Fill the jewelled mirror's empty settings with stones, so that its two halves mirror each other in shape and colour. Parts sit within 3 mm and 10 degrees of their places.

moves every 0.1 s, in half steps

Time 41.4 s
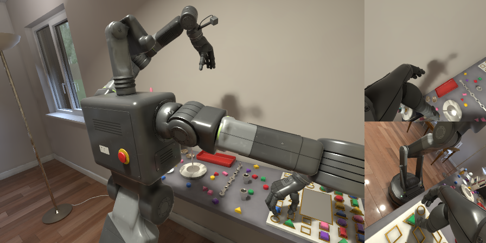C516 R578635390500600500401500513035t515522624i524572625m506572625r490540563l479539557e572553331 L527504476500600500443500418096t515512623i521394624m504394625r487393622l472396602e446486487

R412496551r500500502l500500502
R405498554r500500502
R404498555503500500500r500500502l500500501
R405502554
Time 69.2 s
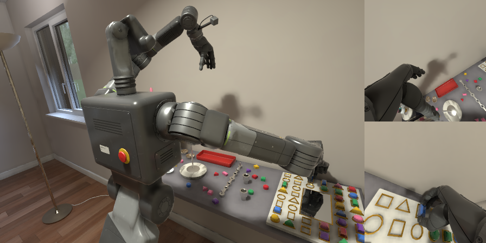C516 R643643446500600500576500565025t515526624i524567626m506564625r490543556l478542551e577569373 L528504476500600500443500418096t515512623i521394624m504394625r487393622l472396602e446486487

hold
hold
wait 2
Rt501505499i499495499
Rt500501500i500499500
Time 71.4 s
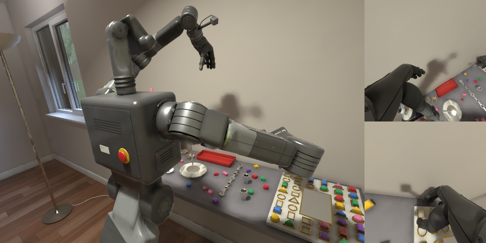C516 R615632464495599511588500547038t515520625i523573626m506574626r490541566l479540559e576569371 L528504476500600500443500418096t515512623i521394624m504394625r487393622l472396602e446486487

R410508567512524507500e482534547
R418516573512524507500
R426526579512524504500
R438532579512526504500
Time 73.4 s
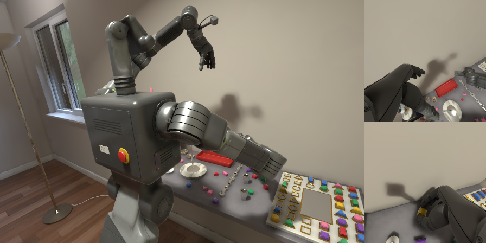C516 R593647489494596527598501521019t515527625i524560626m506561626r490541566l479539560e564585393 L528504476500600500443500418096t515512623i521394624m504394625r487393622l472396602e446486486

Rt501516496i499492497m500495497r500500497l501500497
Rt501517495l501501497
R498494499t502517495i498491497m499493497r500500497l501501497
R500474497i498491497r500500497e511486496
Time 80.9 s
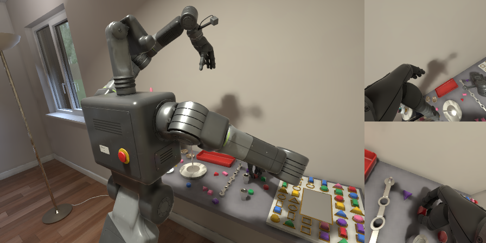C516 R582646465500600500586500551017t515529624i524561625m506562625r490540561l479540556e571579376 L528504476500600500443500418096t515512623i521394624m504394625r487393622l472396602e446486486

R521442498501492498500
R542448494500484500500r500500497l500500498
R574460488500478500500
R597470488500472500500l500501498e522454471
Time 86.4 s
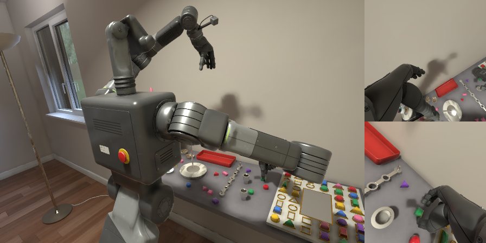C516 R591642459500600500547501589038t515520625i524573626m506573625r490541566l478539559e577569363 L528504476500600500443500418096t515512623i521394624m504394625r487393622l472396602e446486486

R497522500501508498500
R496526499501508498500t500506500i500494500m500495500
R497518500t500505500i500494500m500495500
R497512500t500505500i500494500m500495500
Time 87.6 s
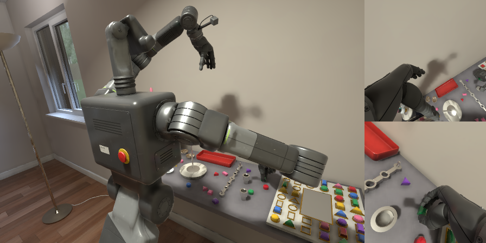C516 R591647459500600500550500586017t515530624i524562626m506563625r490541563l479540557e575572364 L528504476500600500443500418096t515512623i521394624m504394625r487393622l472396602e446486486

R502452497l500500498
R519442492500502500500r500500497l500500498e512466487
R538450483500504500500e512464484
R564460471500506500500r500501497l500501498
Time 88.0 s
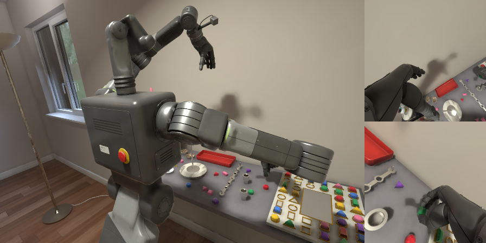C516 R594640458500600500551500586017t515530624i524561625m506563625r490540560l479540555e577566361 L528504476500600500443500418096t515512623i521394624m504394625r487393622l472396602e446486487

R584470461500506500500
R598476456500506500500t502515496r500501498l500501498
R599480454500506500500
R591490458500506500500r499501498l500501498
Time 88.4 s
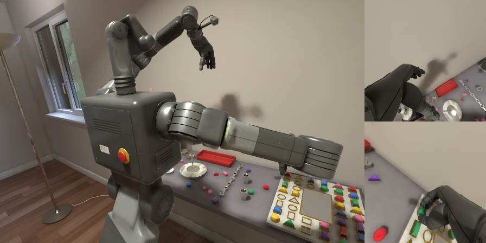C516 R613634450500600500555500584017t515530624i524561625m506563625r490541557l478541552e578561358 L528504476500600500443500418096t515512623i521394624m504394625r487393622l472396602e446486487

R580500463500506500500
R556514475501504498500
R532526484500504497500
R510522493
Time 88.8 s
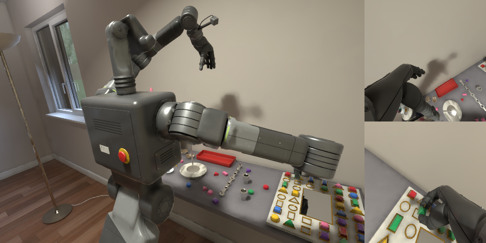C516 R625637444500600500557500582017t515530624i524561625m506563625r490542556l478542551e578562358 L528504476500600500443500418096t515512623i521394624m504394625r487393622l472396602e446486487

hold
hold
hold
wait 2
R496498499
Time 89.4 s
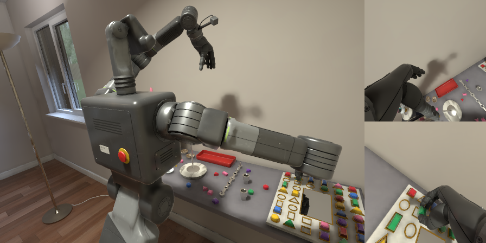C516 R626638444501600500558500582017t515530624i524561625m506563625r490542556l478542551e578562359 L528504476500600500443500418096t515512623i521394624m504394625r487393622l472396602e446486487

hold
hold
R497496500
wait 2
R499508502502508501500
R499520502502514501500
R499526502
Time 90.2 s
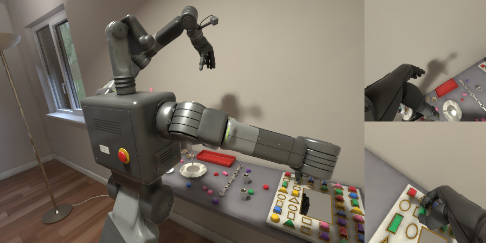C516 R626640444500600501561500579017t515530624i524561625m506563625r490542556l478542551e578564359 L528504476500600500443500418096t515512623i521394624m504394625r487393622l472396602e446486487

R497518500
R498510499
hold
hold
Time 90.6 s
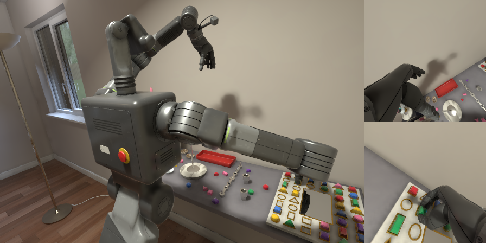C516 R626644444500600501563500578017t515530624i524561625m506563625r490542556l478542551e578565360 L528504476500600500443500418096t515512623i521394624m504394625r487393622l472396602e446486487

Rt503516495m500494498r500501500
hold
Rt501508498i499496499m500497499
R497498500t499500500i500499500m499500500r500499500
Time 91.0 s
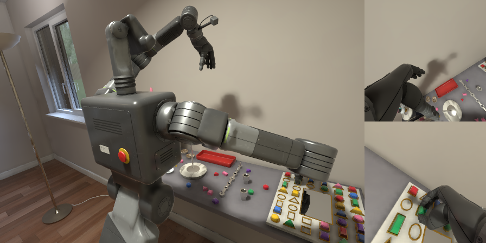C516 R626644444500600501563500578017t516530624i524562625m507563625r490543556l478542551e578565360 L528504476500600500443500418096t515512623i521394624m504394625r487393622l472396602e446486487

Rt499499500i500501500m500501500
Rt500499500i500501500m500502500
Rt500498500i500502500m500502500
Rt500498500i500503500m500503500
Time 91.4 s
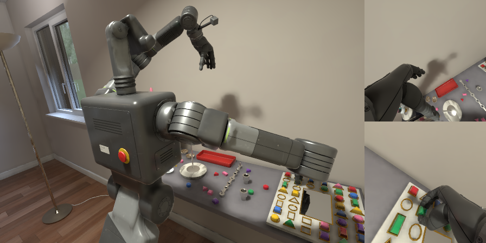C516 R626644444500600501563500578022t515527625i524564626m506565625r490542556l478542551e577565361 L528504476500600500443500418096t515512623i521394624m504394625r487393622l472396602e446486487

Rt500492500i500509500m500508500r500500503l500499503
Ri500510500m500508500r500499504
R496484499499502502500i499507500r500499507l501498506
R496462499l500499504e506478492
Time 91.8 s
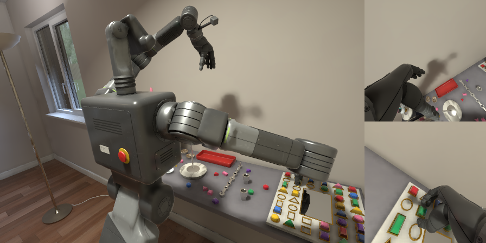C516 R626643444500600500563500578038t515520625i524573626m506573625r490541560l478540554e578565360 L528504476500600500443500418096t515512623i521394624m504394625r487393622l472396602e446486487

R486448499500506500500r500500502l500500503
R468454499498510499500r500500502l500500502
R440472497499518502500r500500502
R415486496499526502500
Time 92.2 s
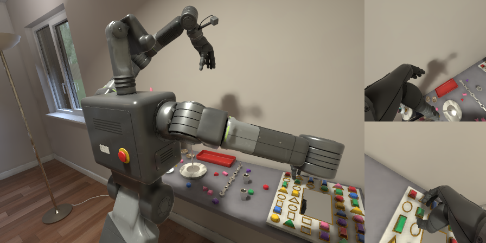C516 R622636444500600500567500575039t515520625i523574626m506574625r490541564l478540558e578561356 L528504476500600500443500418096t515512623i521394624m504394625r487393622l472396602e446486487

R394494495500532500500r500500502l501500501
R387496498501534498500
R388502496500534500500
R392512497500532500500
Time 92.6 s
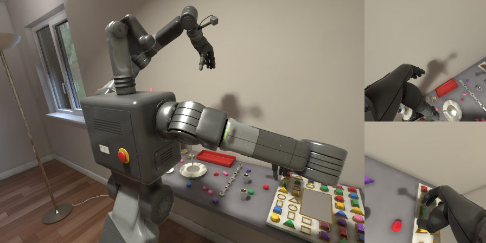C516 R600635443500600500582500557039t515520625i523574626m506574625r490540566l479539559e577564353 L527504476500600500443500418096t515512623i521394624m504394625r487393622l472396602e446486487

R412526497499528502500
R441538498499522502500e493530522
R471536498499516502500
hold
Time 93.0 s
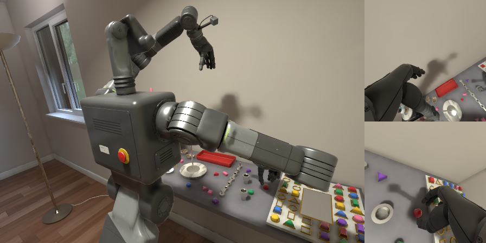C516 R588641443499600500590501544039t515519625i523574626m506574625r490540566l479540559e575570357 L528504476500600500443500418096t515512623i521394624m504394625r487393622l472396602e446486487

hold
hold
R497496500
R497500500t500504500i500496500m500498500
R497510500500496497500t500506500i500494500m500495500
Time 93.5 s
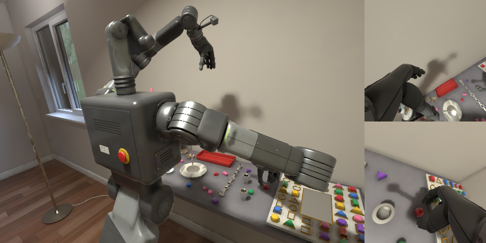C516 R587642443499600500591501542039t515520625i523574626m506574625r490540566l479540559e575570357 L528504476500600500443500418096t515512623i521394624m504394625r487393622l472396602e446486487

R498520499500494497500i500494500
R498524499t500505500i500494500m500495500
R498520499t500505500i500494500m500495500
R497512500t500505500i500494500m500495500
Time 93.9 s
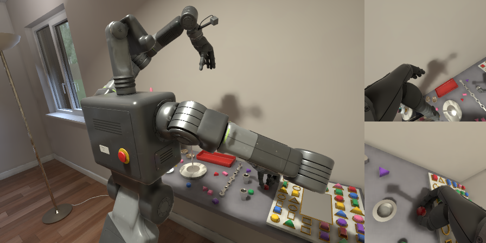C516 R587647443500600500590500544024t515527625i523565626m506567625r490540566l479540559e574572358 L528504476500600500443500418096t515512623i521394624m504394625r487393622l472396602e446486487

Rt500505500i500493500m500495500
Rt500500499i500499499m500495500
Rt500503499i500497499m500499500
Rt501509498i499494498m500498499r500500499
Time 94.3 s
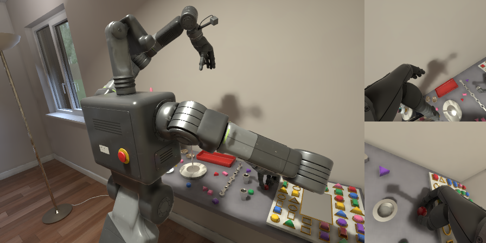C516 R587647443500600500590500544020t515527624i524562626m506563625r490540566l479540559e574572358 L528504476500600500443500418096t515512623i521394624m504394625r487393622l472396602e446486487

Rt502514497i499492498m500497498r500500497l500500497
Ri499493498
R498494499t501512497r500500497
R498476499r500500497l501501498
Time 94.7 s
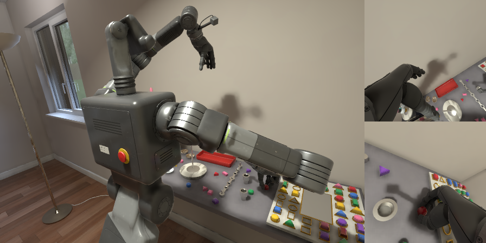C516 R587647443500600500590500544018t515529624i524562626m506563625r490540563l479540556e574572358 L528504476500600500443500418096t515512623i521394624m504394625r487393622l472396602e446486487

R503456500501502498500m500496498l501501498
R515446496501506498500t502512497r500500497l501501498
R532450491500512500500i498492498l500500498
R556458485500516500500r500501497l500500498
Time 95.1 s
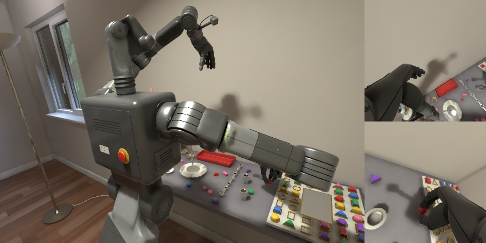C516 R590639442501600500591499541018t514529624i524562626m507563625r490540560l479541554e576569356 L528504476500600500443500418096t515512623i521394624m504394625r487393622l472396602e446486487

R578466479500520500500l500500498
R592476474500522500500
R598480473500522500500t502513497r500501498l500501499e508476496
R588488476500520500500
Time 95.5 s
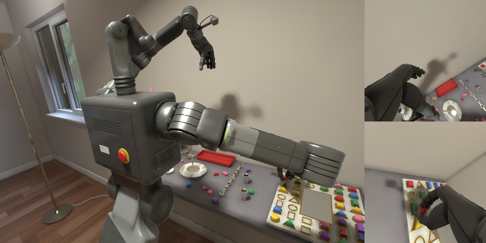C516 R610634437500600500596500526018t514529625i524562626m507563625r490542557l479541552e577565354 L528504476500600500443500418096t515512623i521394624m504394625r487393622l472396602e446486487

R573500480500518500500
R548516486498514499500t503513496m499495498r499501499l500500499
R526526492500510497500
R508520496500506497500t503514496i499491497
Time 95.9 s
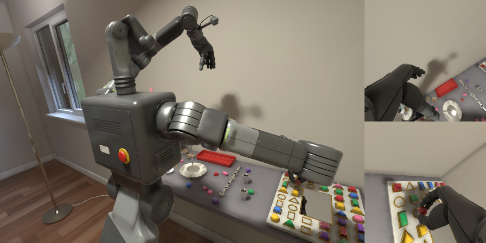C516 R619638435500600499598500518018t515529624i524562626m506563625r490543556l478541551e577565356 L528504476500600500443500418096t515512623i521394624m504394625r487393622l472396602e446486487

Rt502514496
hold
Rt502515496
R497498500
R497504500502504501500i498490497m500495498
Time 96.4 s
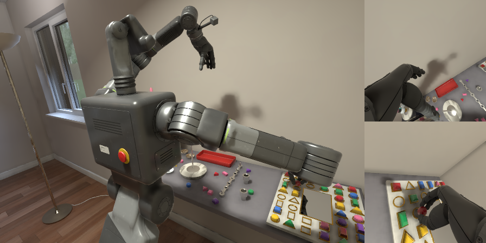C516 R619638434501600499599499517018t515530624i524562626m506563625r490543556l478541551e577566357 L528504476500600500443500418096t515512623i521394624m504394625r487393622l472396602e446486487

R497516500502510501500
R497524500502510501500
R497524500500506500500
R498516499
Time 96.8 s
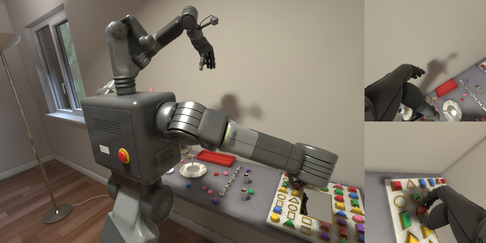C516 R619642435500600500599500512018t515530624i524562626m506563625r490543556l478541551e576568358 L528504476500600500443500418096t515512623i521394624m504394625r487393622l472396602e446486487

hold
hold
hold
R498498499t501511497i498492498m500496499
Rt500504499i499497499m500499499
